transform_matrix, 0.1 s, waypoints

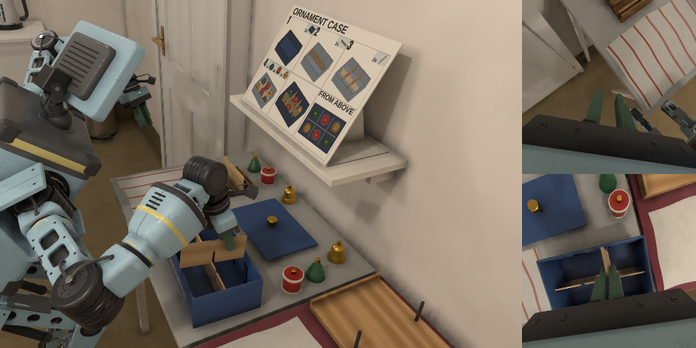R 466 -483 928, 28 -2 -96, -5 -100 1, 3. L 450 224 931, 25 -33 -91, -75 -66 3, 22. Base. Camera 147 -1172 1587, 42 74 -52, 89 -46 7
right matrix: 0.960 -0.048 0.277 0.466 -0.044 -0.999 -0.022 -0.483 0.278 0.009 -0.961 0.928; gripper: 0.003
left matrix: 0.611 -0.749 0.255 0.450 -0.675 -0.662 -0.327 0.224 0.414 0.028 -0.910 0.931; gripper: 0.022
base: 0.000 0.000 0.000

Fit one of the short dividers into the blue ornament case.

right matrix: 0.958 -0.050 0.283 0.475 -0.047 -0.999 -0.017 -0.484 0.283 0.003 -0.959 0.919; gripper: 0.000
left matrix: 0.606 -0.753 0.257 0.450 -0.675 -0.658 -0.335 0.224 0.421 0.029 -0.907 0.931
